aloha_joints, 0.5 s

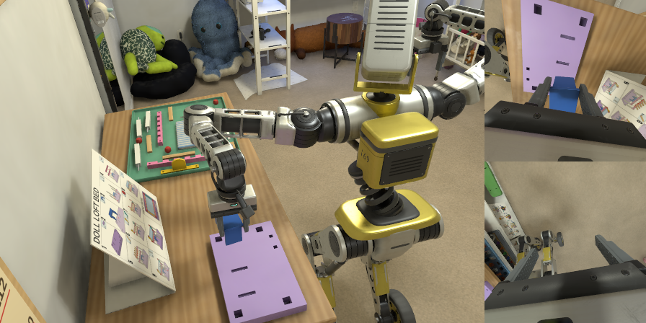R joints -4 115 27 116 -58 97 -145, 319 -338 300, 0 0 -100, 0 -100 0, 110. L joints 107 70 62 120 81 99 -11, -148 479 199, 2 4 -100, 0 100 4, 52. Torso joints 317. Base. Camera -824 555 913, 79 -13 -60, -22 -97 -8
[1.861, 1.214, 1.084, 2.089, 1.415, 1.736, -0.194, 0.47, -0.078, 2.003, 0.474, 2.028, -1.012, 1.695, -2.525, 1.00, 0.317, 0.000, 0.000, 0.000]

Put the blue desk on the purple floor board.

[1.861, 1.214, 1.082, 2.090, 1.415, 1.737, -0.195, 0.38, -0.077, 2.002, 0.473, 2.028, -1.012, 1.696, -2.526, 1.00, 0.317, -0.035, 0.000, 0.015]
